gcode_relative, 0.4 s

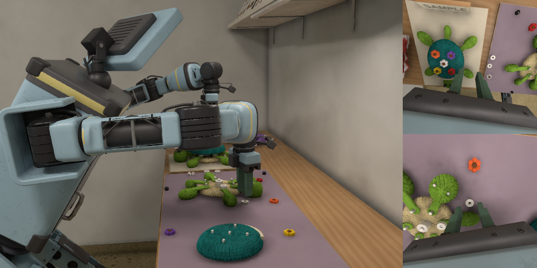R 554 -56 57, 1 0 -100, 30 -95 1, 36. L 506 373 192, 0 -1 -100, -13 -99 1, 28. Base. Camera 353 -1102 440, 7 98 -19, 100 -8 -3

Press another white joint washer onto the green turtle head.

T1 G91 G1 X-0.8 Y0.6 Z-16.6
